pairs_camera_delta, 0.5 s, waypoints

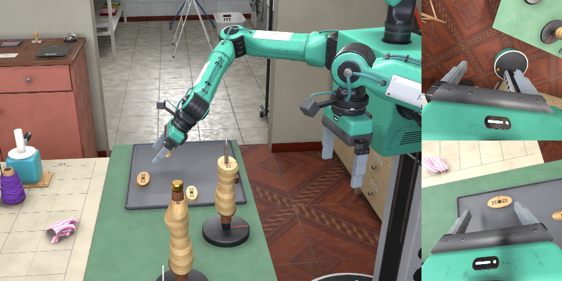R -180 42 1672, -63 71 30, -7 -44 89, 100. L 260 51 1003, 1 90 44, -26 -42 87, 110. Base. Camera 1714, -1 -90 -44

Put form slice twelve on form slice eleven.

R: position x=-50 y=+52 z=+48 rotation rx=-0.1 ry=-0.1 rz=+0.2 | L: position x=+0 y=+0 z=+0 rotation rx=-0.1 ry=+0.0 rz=+0.0 | base forward=+0 left=+0 turn_left=+0.0
